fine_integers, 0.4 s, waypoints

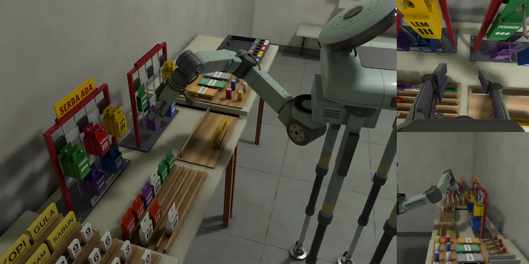R 764 109 1003, 50 -4 -86, -8 -100 0, 61. Base. Camera 369 1159 1729, 18 -79 -59, -97 -23 0
76405,10917,100346,30082,-1147,8099,6073,0,0,0

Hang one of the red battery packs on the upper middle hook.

71851,24180,96831,30471,646,8188,6071,-1,0,-1
